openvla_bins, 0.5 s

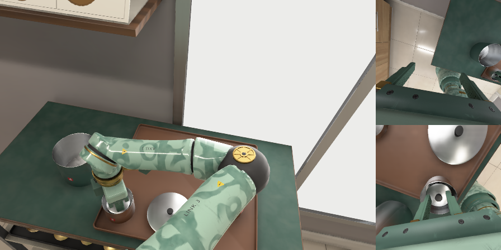R -189 202 692, -5 69 73, 44 67 -60, 36. L -592 -66 577, -6 69 72, 99 12 -3, 110. Base. Camera 712, 6 -69 -72

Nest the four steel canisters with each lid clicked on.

129 118 117 127 127 128 84 128 128 128 128 128 128 255 128 128 128
